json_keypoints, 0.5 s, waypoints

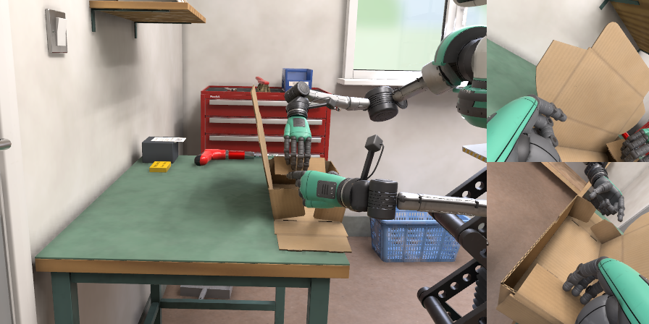R 522 -122 850, 1 0 -100, -3 100 0, 53, tips 15 13 125, 21 80 126, 4 82 125, -12 77 122, -28 77 109. L 519 174 887, 2 -98 -19, -100 -1 -7, 62, tips 15 5 124, 15 -99 126, 6 -44 75, -10 -40 66, -21 -39 60. Base. Camera 624 1189 1152, 5 -97 -22, -100 -6 2
{"right": {"points": [520.8, -121.8, 969.9, 522.7, -158.9, 850.0, 520.4, -85.6, 849.7], "thumb": [15.3, 12.8, 124.6], "index": [21.3, 80.4, 125.6], "middle": [4.3, 81.9, 124.8], "ring": [-12.1, 76.6, 122.0], "little": [-27.8, 76.5, 108.7]}, "left": {"points": [516.1, 292.2, 909.4, 478.2, 173.9, 884.0, 559.5, 174.8, 889.3], "thumb": [15.1, 5.3, 124.4], "index": [15.4, -98.8, 125.7], "middle": [5.9, -43.6, 74.6], "ring": [-10.0, -40.0, 66.4], "little": [-21.3, -38.8, 59.7]}, "base": [0.0, 0.0, 0.000]}

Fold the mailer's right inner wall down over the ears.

{"right": {"points": [520.9, -122.4, 969.5, 522.8, -157.8, 849.3, 520.5, -86.2, 849.6], "thumb": [14.8, 14.5, 125.0], "index": [21.3, 80.6, 126.2], "middle": [4.3, 80.7, 124.8], "ring": [-12.0, 74.9, 121.8], "little": [-27.8, 76.7, 108.7]}, "left": {"points": [520.4, 276.6, 877.8, 483.1, 157.5, 855.9, 564.1, 158.8, 861.9], "thumb": [15.0, 5.2, 124.4], "index": [15.3, -98.3, 125.7], "middle": [5.8, -43.6, 74.5], "ring": [-10.1, -40.1, 66.8], "little": [-20.6, -38.9, 59.6]}, "base": [0.3, 0.1, 0.001]}
